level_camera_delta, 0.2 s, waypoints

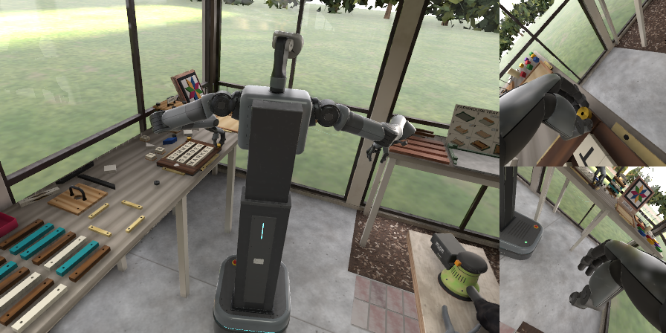R 776 806 1539, 2 100 -1, -94 2 34, 44, tips 17 17 124, 26 77 125, 6 77 124, -13 40 67. L -123 849 1672, -1 100 -1, -65 -1 -76, 19, tips 17 -30 123, 25 -66 124, 6 -65 124, -13 -41 59. Base. Camera 1744, 4 51 86, 100 -8 0

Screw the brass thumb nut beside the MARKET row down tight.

R500500500500500500499t500500500i500500500m500500500r500500499 L498500500499545500485t502488496i499507498m500507498r500500499 B500500500
